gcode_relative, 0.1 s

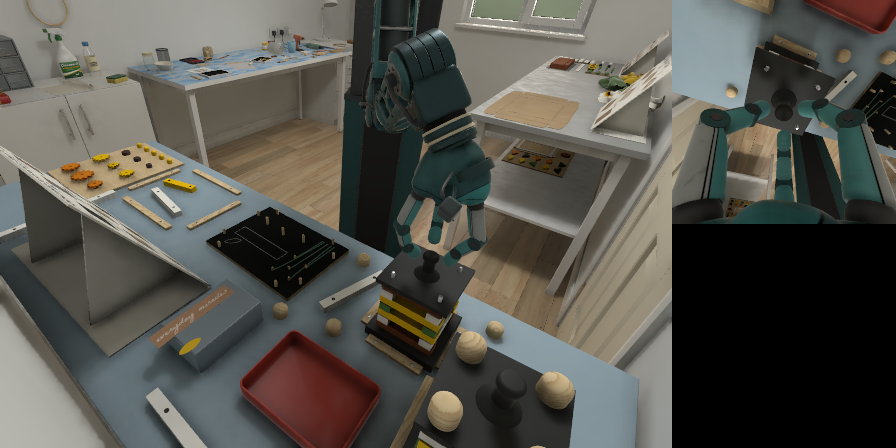R 485 135 185, 0 0 -100, -56 -83 0, 38, tips 0 -27 153, 24 14 152, -24 14 152. Base. Camera 900 75 501, -80 -16 -58, -23 97 3

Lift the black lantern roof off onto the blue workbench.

G91 G1 X-0.2 Y-0.5 Z-5.3 A0.0 B0.0 C0.0 S38.1
